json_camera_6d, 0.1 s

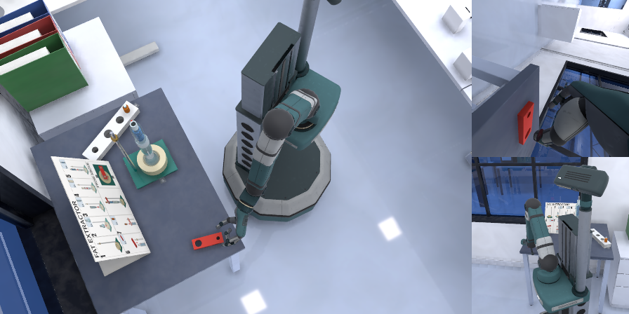R -53 296 1916, -81 41 41, 30 90 -32, 34, tips 15 13 125, 15 81 125, 7 43 74. Base. Camera 1959, -1 -33 -94
{"arm": {"position": [-0.053, 0.296, 1.916], "rotation": [0.502, 0.139, 0.853, 0.297, 0.899, -0.321], "gripper": 0.034, "thumb": [0.015, 0.013, 0.125], "index": [0.015, 0.081, 0.125], "middle": [0.007, 0.043, 0.074]}, "base": [0.000, 0.000, 0.000]}

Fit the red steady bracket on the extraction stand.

{"arm": {"position": [-0.068, 0.306, 1.931], "rotation": [0.520, 0.147, 0.841, 0.274, 0.904, -0.328], "gripper": 0.034, "thumb": [0.015, 0.013, 0.125], "index": [0.015, 0.081, 0.125], "middle": [0.007, 0.043, 0.074]}, "base": [0.000, 0.000, 0.000]}
